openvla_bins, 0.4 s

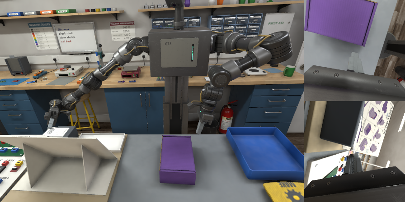R -590 155 993, 25 58 -77, 42 -79 -45, 3. L 232 148 848, -18 90 40, 7 -39 92, 0. Base. Camera 673, -5 -88 -47

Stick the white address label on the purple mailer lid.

128 125 127 128 128 128 0 128 128 128 128 128 128 0 128 128 128
